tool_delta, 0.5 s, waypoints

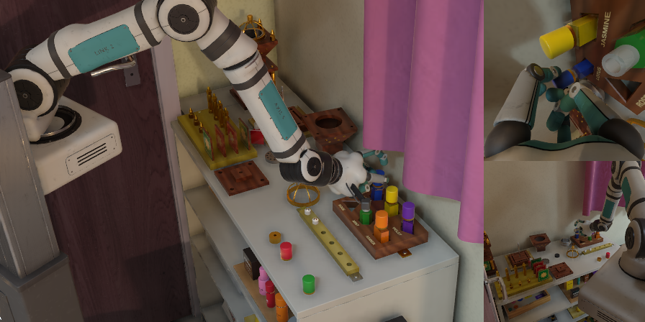R 225 1030 1441, 69 53 50, -69 26 68, 21, tips 0 -22 149, -22 7 87, -9 -14 111, -11 14 147, -39 -13 146. Base. Camera 1115, -4 55 83, 100 8 0

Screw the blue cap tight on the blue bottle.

R499504500542514527485t500511495i501499506m498498493r501499500l500500500 B500500500
